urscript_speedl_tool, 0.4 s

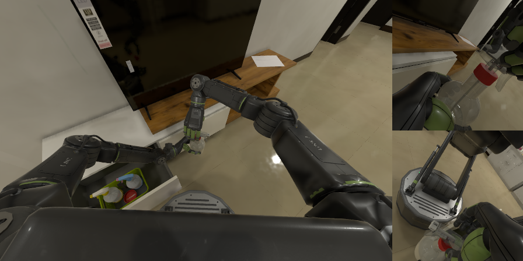R 8 521 341, 0 100 -1, -23 -1 -97, 42, tips 15 18 124, 21 76 125, 4 75 125, -13 76 122, -27 78 110. L 18 650 344, 94 34 -9, -9 -1 -100, 65, tips 13 -7 124, 21 -88 125, 4 -87 125, -12 -88 122, -27 -86 110. Base. Camera 1138, 0 82 57, 100 0 0

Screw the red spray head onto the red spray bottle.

speedl(in_tool([-0.001, 0.000, 0.008, 0.01, 0.00, -0.01]), a=5) # right
rq_move(142) # right
set_thumb([0.000, 0.000, 0.000]) # right
set_index([0.000, 0.000, 0.000]) # right
set_middle([0.000, 0.000, 0.000]) # right
set_ring([0.000, 0.000, 0.000]) # right
set_little([0.000, 0.000, 0.000]) # right
speedl(in_tool([0.000, 0.000, 0.000, 0.00, 0.00, 0.00]), a=5) # left
rq_move(120) # left
set_thumb([0.000, 0.000, 0.000]) # left
set_index([0.000, 0.000, 0.000]) # left
set_middle([0.000, 0.000, 0.000]) # left
set_ring([0.000, 0.000, 0.000]) # left
set_little([0.000, 0.000, 0.000]) # left
set_base([0.000, 0.000, 0.000])
